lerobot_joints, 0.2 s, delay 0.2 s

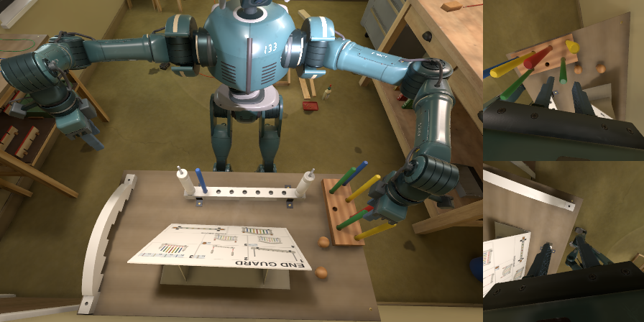R joints 111 76 -85 101 -79 114 -92, 387 -413 330, -1 0 -100, -87 -50 1, 48. L joints 107 47 -104 75 -79 91 -94, 545 332 243, 0 0 -100, 87 -50 0, 35. Torso joints 423. Base. Camera 726 -16 807, -50 0 -87, -2 100 1
{"right_j1.pos": 111.3, "right_j2.pos": 75.7, "right_j3.pos": -85.2, "right_j4.pos": 101.3, "right_j5.pos": -78.9, "right_j6.pos": 114.2, "right_j7.pos": -91.8, "right_grip.pos": 44, "left_j1.pos": 107.0, "left_j2.pos": 47.5, "left_j3.pos": -104.2, "left_j4.pos": 74.5, "left_j5.pos": -78.8, "left_j6.pos": 91.4, "left_j7.pos": -94.3, "left_grip.pos": 32, "t1.pos": 422.9, "forward.pos": 0.0, "left.pos": 0.0, "turn_left.pos": 0.0}

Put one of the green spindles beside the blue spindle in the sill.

{"right_j1.pos": 111.3, "right_j2.pos": 75.7, "right_j3.pos": -85.2, "right_j4.pos": 101.3, "right_j5.pos": -78.9, "right_j6.pos": 114.2, "right_j7.pos": -91.8, "right_grip.pos": 44, "left_j1.pos": 103.3, "left_j2.pos": 48.1, "left_j3.pos": -104.8, "left_j4.pos": 75.5, "left_j5.pos": -80.3, "left_j6.pos": 87.4, "left_j7.pos": -93.9, "left_grip.pos": 23, "t1.pos": 422.9, "forward.pos": -0.1, "left.pos": 0.0, "turn_left.pos": 0.0}
